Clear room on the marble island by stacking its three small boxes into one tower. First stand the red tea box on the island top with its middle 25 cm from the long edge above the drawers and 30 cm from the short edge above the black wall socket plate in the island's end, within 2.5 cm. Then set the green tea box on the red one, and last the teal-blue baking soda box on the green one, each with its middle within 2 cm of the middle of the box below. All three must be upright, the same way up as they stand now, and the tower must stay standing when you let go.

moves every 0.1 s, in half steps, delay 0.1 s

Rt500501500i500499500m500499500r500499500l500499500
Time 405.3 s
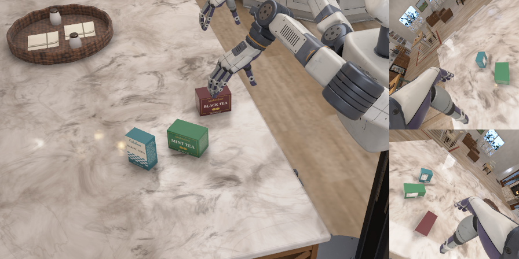C539 R513706650500600500403500476096t515488623i521606624m504606625r487607622l472604602e598694698 L517699544500600500597500524096t515512623i521394624m504394625r487393622l472396602e575656474

R498506499500494500500t500504501i500498501r500496500l500497502 L505500486
R497514498500486500500t500519504i500489503m500492500r500496500 L512500462500504500500
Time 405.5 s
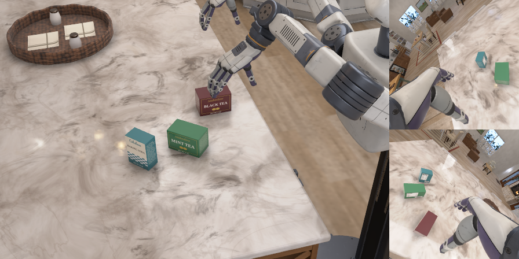C539 R513706650500600500403500476096t515489623i521605625m504606625r487606622l472603603e598694698 L517699544500600500597500524096t515512623i521394624m504394625r487393622l472396602e575656474

R496526495500476500500t500502501i500497501m500496500 L520500433500506500500
R496534492500468500500 L526502411500508500500
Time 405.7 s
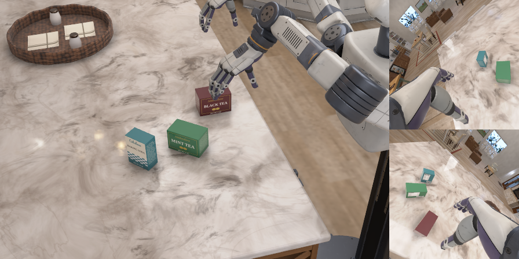C539 R513708650500600500404500471087t515498626i521599626m504601625r488603622l472602604e598694699 L519699540500600500597500522096t515512623i521394624m504394625r487393622l472396602e577657471

R496540492500462500500 L532502395500508500500
R495544494500460500500 L535502388500508500500
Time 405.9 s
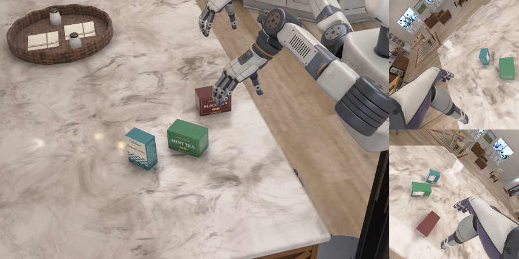C539 R513712649500600500408500460093t515493625i521601626m504601625r487602622l472601604e599695699 L521699531500600500598500520096t515512623i521394624m504394625r487393622l472396602e580659463

R495546494500458500500 L534502385500510500500e574536405
R493546493500458500500 L533502387498510499500
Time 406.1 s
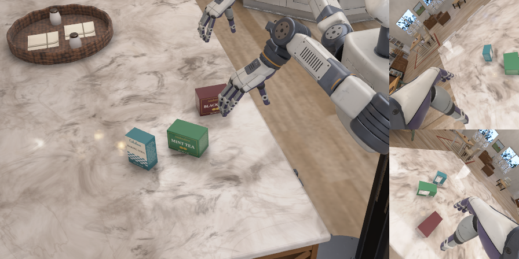C539 R512716648500600500414500448094t515492624i521601626m504601625r487602622l472601604e599695699 L525699521499600500599501517096t515512623i521394624m504394625r487393622l472396602e586662453

R493546493500458500500 L534502385498510499500
R493546493500458500500 L536502386500510497500
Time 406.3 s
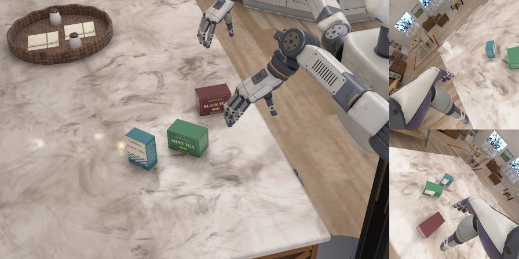C539 R511720647500600500423500437094t515492624i521601626m504601625r487602622l472601604e599696699 L528699510499600500599501514096t515512623i521394624m504394625r487393622l472396602e594666444

R493546493500456500500 L536502383501510498500
R493546493500456500500 L534502385500508500500
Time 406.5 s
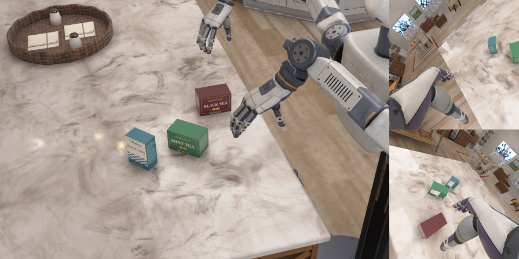C539 R511725647500600500432500426094t515492624i521601626m504601625r487602622l472601604e597698699 L532699499500600500599500510096t515512623i521394624m504394625r487393622l472396602e601671437

R493546493500456500500 L534502385500508500500e587556449
R493548493500458500500 L534502385498510499500e588552459
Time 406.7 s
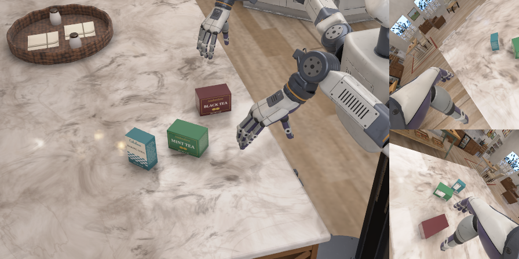C539 R510729646500600500444500417094t515492624i521601626m504601625r487602622l472601604e595699699 L535700488500600500600500508096t515512623i521394624m504394625r487393622l472396602e609677431

R493546493500458500500 L534500385498510499500
R493546493500458500500 L534502385498510499500
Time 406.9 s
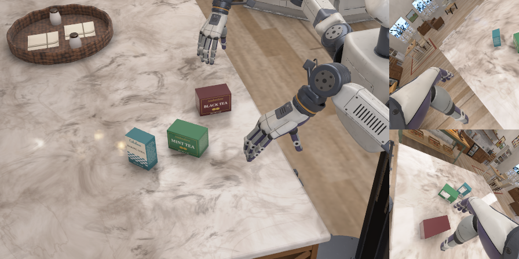C539 R509733645500600500456500410094t515492624i521601626m504601625r487602622l472601604e592701698 L538700477500600500600500504096t515512623i521394624m504394625r487393622l472396602e618682427

R493546493500458500500 L534502385500508500500
R493546493500458500500 L534504385500508500500
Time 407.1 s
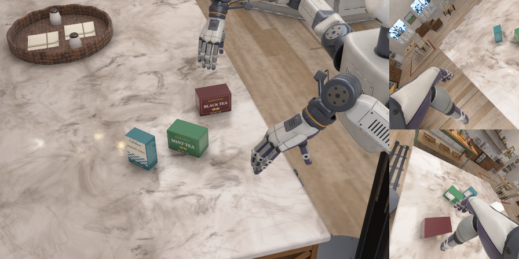C539 R509738645500600500469500405094t515492624i521601626m504601625r487602622l472601604e588704698 L542700466500600500600500501096t515512623i521394624m504394625r487393622l472396602e625688424

R493548493500456500500 L534506389500508500500
R493546493500456500500 L531510400498508499500
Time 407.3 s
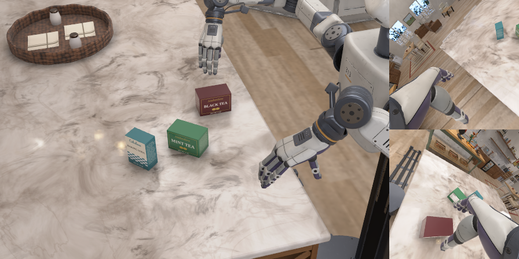C539 R508742644500600499483499401094t515492624i521601626m504601625r487602622l472601604e585707697 L545700455500600500600500498096t515512623i521394624m504394625r487393622l472396602e632693422

R493548493500458500500 L524520421498506499500
R493550493501458498500 L514528449500504500500
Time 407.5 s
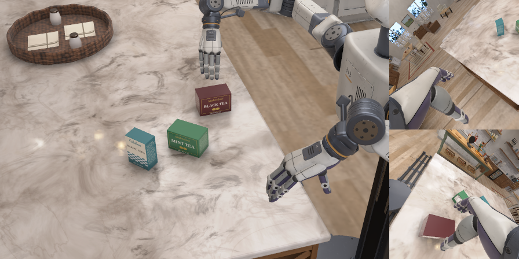C539 R508747643500600499497499400094t515492624i521601626m504601625r487602622l472601604e580710696 L548701445500600500600500496096t515512623i521394624m504394625r487393622l472396602e637697422

R493554493501460498500 L507526473500502500500
R493554493500462500500
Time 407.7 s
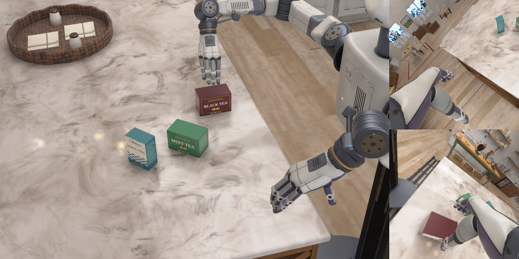C539 R507752642500600500511500401094t515492624i521601626m504601625r487602622l472601604e576713694 L549704441500600500600500494096t515512623i521394624m504394625r487393622l472396602e640699422

R493550495502470501500 L501504498
R497548498502478501500
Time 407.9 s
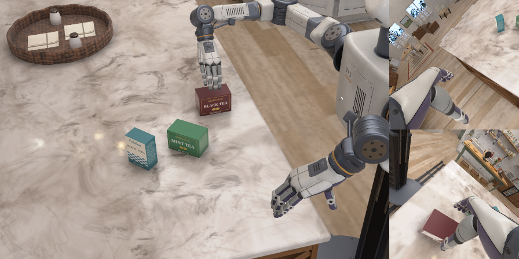C539 R506757642500600499523499403094t515492624i521601626m504601625r487602622l472601604e573717693 L550705440500600500600500494096t515512623i521394624m504394625r487393622l472396602e641700421

R500534497500488500500
R501518498
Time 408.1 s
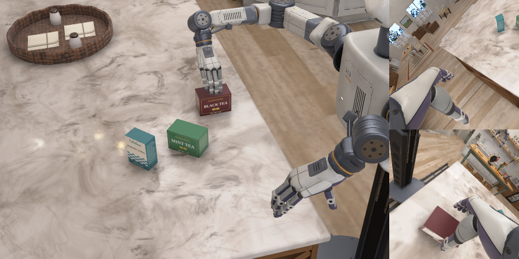C539 R506761641500600500530500405094t515492624i521601626m504601625r487602622l472601604e571719691 L550705440500600500600500494096t515512623i521394624m504394625r487393622l472396602e641700421

R500504500500498500500
hold
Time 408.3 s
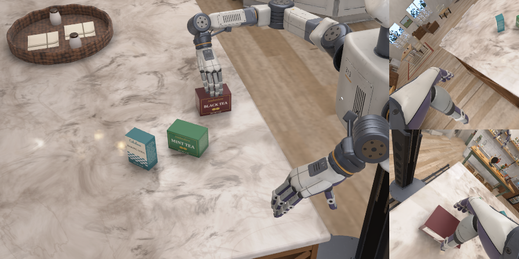C539 R506762641500600500531500405094t515492624i521601626m504601625r487602622l472601604e570720691 L550705440500600500600500494096t515512623i521394624m504394625r487393622l472396602e641700421

hold
R497528500t500503500i500498500r500496500l500498501
R496554499t500509502i500496501m500497500
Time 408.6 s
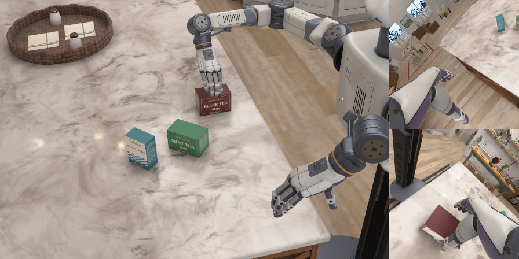C539 R506763641500600500531500405094t515492624i521601626m504601625r487602622l472601604e570720691 L550705440500600500600500494096t515512623i521394624m504394625r487393622l472396602e641700421

R496566499t500502500i500498500
R497550500t500509502i500495501m500497501
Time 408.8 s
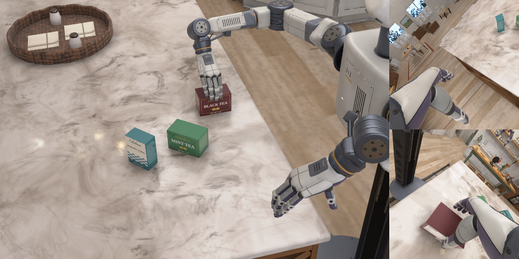C539 R506769641500600500531500405087t515497625i521598626m504600625r488599622l472599605e570721691 L550705440500600500600500494096t515512623i521394624m504394625r487393622l472396602e641700421

R500528500t500498499i500500499m500499500
R502512501t500507501i500498501m500497500 L500500500
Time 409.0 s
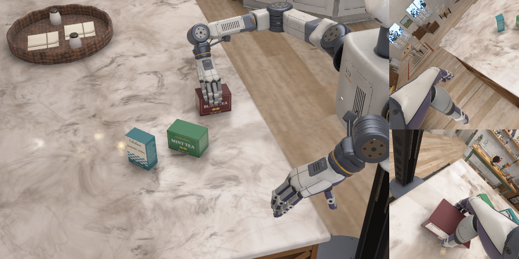C539 R505773641500600500531500405082t515500626i521596626m504598626r488599622l472599605e570722690 L550705440500600500600500494096t515512623i521394624m504394625r487393622l472396602e641700421

Rt500515501i500494501m500495500
R500500500t500496499i500501499m500501500
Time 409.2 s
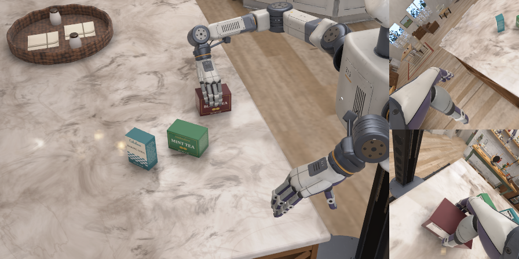C539 R505774641500600500531500405080t515502626i521596627m504597626r488599622l472599605e570723690 L550705440500600500600500494096t515512623i521394624m504394625r487393622l472396602e641700421

Rt500490498
Rt500486497i500506498
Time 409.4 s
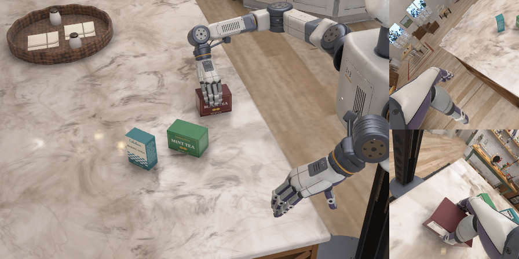C539 R505774641500600500531500405078t515503626i521595626m504596626r488599622l472599605e570723690 L550705440500600500600500494096t515512623i521394624m504394625r487393622l472396602e641700421

Rt500506499i500491500m500489500r500488500l501493503
Rt500511500i500487500
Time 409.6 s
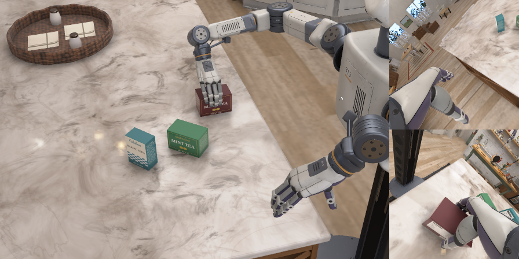C539 R505774641500600500531500405088t515495624i521598625m504598626r488598622l472599605e570723690 L550705440500600500600500494096t515512623i521394624m504394625r487393622l472396602e641700421

Rt500512500i500488500m500489500r500489500l500492503
Rt500510500i500502500l500490502
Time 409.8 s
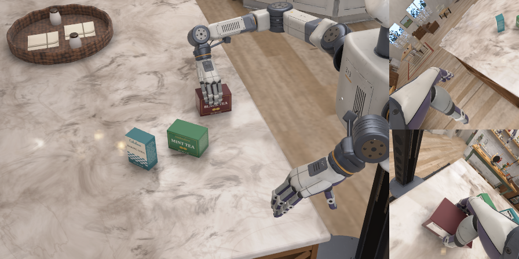C539 R505774641500600500531500405069t515504624i521588625m504588626r488588622l473593608e570723690 L550705440500600500600500494096t515512623i521394624m504394625r487393622l472396602e641700421

Rt500499500m500495500r500495500
Rt500512500i500492500m500497499r500498500l500495500
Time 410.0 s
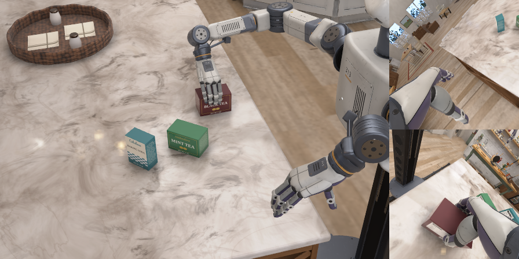C539 R505774641500600500531500405067t515506624i521589626m504587626r488585622l473586609e570723690 L550705440500600500600500494096t515512623i521394624m504394625r487393622l472396602e641700421

Rt501526498i500483499m500493499r500497500
Rt502539494i499478498m500491498r500496500
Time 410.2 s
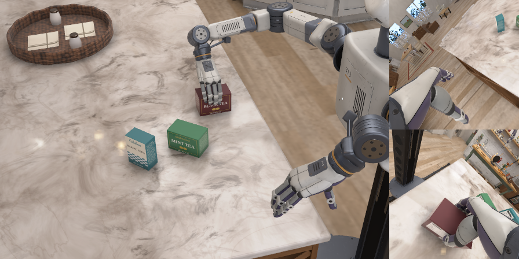C539 R505774641500600500531500405066t515505625i521587626m504586625r487584622l473583609e570723690 L550705440500600500600500494096t515512623i521394624m504394625r487393622l472396602e641700421

R500490500i499481498m500490498r500495499
R500470500t502537493i499479498m500488498l500498500
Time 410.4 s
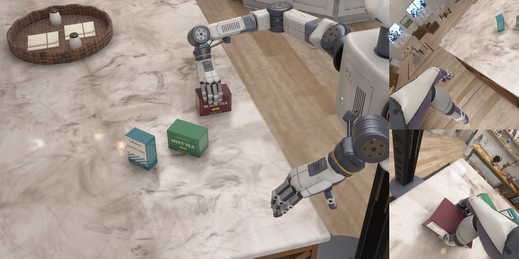C539 R505774641500600500531500405063t516508625i521586625m504585625r487584622l472584609e570723690 L550705440500600500600500494096t515512623i521394624m504394625r487393622l472396602e641700421

R500448500r501495499
R500432500t501536493r501495500
